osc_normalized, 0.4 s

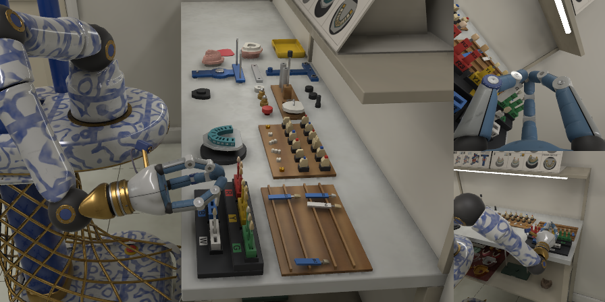R 328 -447 136, 98 7 18, -3 -87 49, 4, tips 0 -11 146, 6 4 146, -10 6 147. Base. Camera 285 -1126 596, 8 85 -52, 100 -8 0

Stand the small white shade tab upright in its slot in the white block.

[-0.068, -0.008, -0.163, 0.013, -0.218, -0.157, 1.00, 0.000, 0.000, 0.000, 0.000, 0.000, 0.000, 0.000, 0.000, 0.000, 0.000, 0.000, 0.000]
